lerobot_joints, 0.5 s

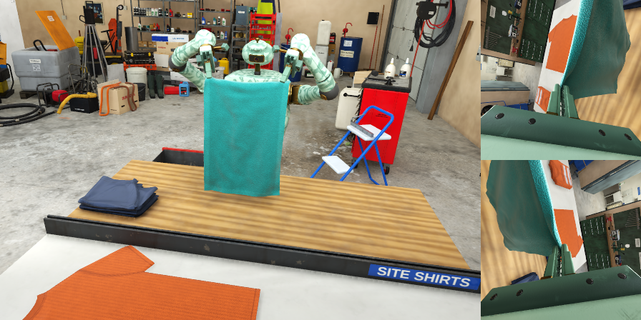R joints 133 32 -91 79 116 -83 -21, 603 -139 1426, 73 26 -63, 65 1 76, 4. L joints 111 29 -52 81 105 -113 -13, 599 161 1428, 74 -26 -62, -64 -1 -77, 4. Torso joints 374. Base. Camera 2019 206 1697, -91 -13 -40, -16 99 3
{"right_j1.pos": 133.2, "right_j2.pos": 32.2, "right_j3.pos": -90.8, "right_j4.pos": 79.0, "right_j5.pos": 116.3, "right_j6.pos": -83.4, "right_j7.pos": -21.4, "right_grip.pos": 4, "left_j1.pos": 110.6, "left_j2.pos": 28.7, "left_j3.pos": -52.1, "left_j4.pos": 80.7, "left_j5.pos": 105.1, "left_j6.pos": -112.8, "left_j7.pos": -12.8, "left_grip.pos": 4, "t1.pos": 374.4, "forward.pos": 0.0, "left.pos": 0.0, "turn_left.pos": 0.0}

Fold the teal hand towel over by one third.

{"right_j1.pos": 133.2, "right_j2.pos": 32.2, "right_j3.pos": -90.8, "right_j4.pos": 79.2, "right_j5.pos": 116.1, "right_j6.pos": -83.2, "right_j7.pos": -21.4, "right_grip.pos": 3, "left_j1.pos": 110.5, "left_j2.pos": 28.8, "left_j3.pos": -52.1, "left_j4.pos": 80.9, "left_j5.pos": 104.9, "left_j6.pos": -112.7, "left_j7.pos": -12.8, "left_grip.pos": 2, "t1.pos": 374.4, "forward.pos": 0.1, "left.pos": 0.0, "turn_left.pos": 0.0}
